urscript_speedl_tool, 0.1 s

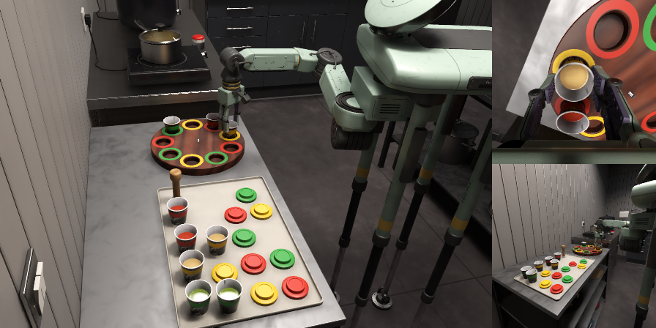R -23 777 1376, 0 100 0, -68 0 -74, 51. Base. Camera 1657, 3 57 82, 100 -5 0

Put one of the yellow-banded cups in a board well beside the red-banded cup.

speedl(in_tool([0.000, 0.000, 0.000, 0.00, 0.00, 0.00]), a=5)
rq_move(155)
set_base([0.000, 0.000, 0.00])
